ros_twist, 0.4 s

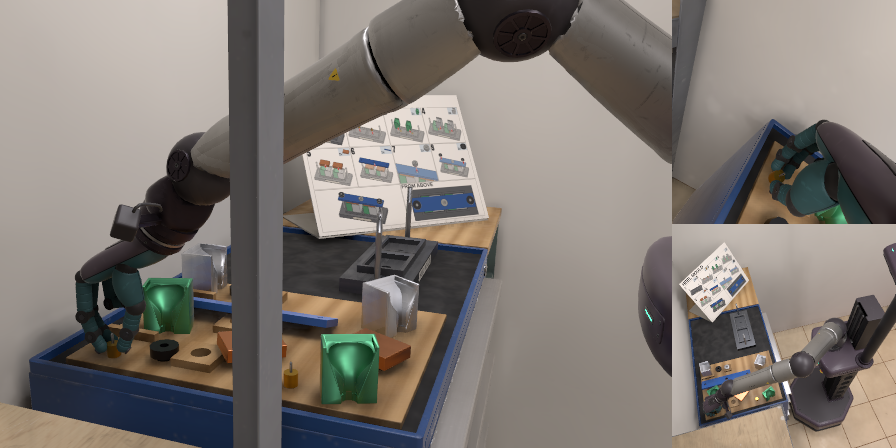R 722 187 33, 0 0 -100, 100 3 0, 8, tips 15 35 124, 24 58 125, 6 57 125, -10 40 62, -21 39 57. Base. Camera 253 762 357, 32 -91 -25, -94 -34 3

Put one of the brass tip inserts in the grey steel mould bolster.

twist: {linear: {x: -0.050, y: -0.114, z: 0.140}, angular: {x: 0.00, y: 0.00, z: -0.02}}
gripper: {position: 0.000}
thumb: {thumb_x: 0.000, thumb_y: 0.000, thumb_z: 0.000}
index: {index_x: 0.000, index_y: 0.000, index_z: 0.000}
middle: {middle_x: 0.000, middle_y: 0.000, middle_z: 0.000}
ring: {ring_x: 0.000, ring_y: 0.000, ring_z: -0.007}
little: {little_x: -0.001, little_y: 0.000, little_z: -0.004}
cmd_vel: {linear: {x: 0.000, y: 0.000}, angular: {z: 0.000}}
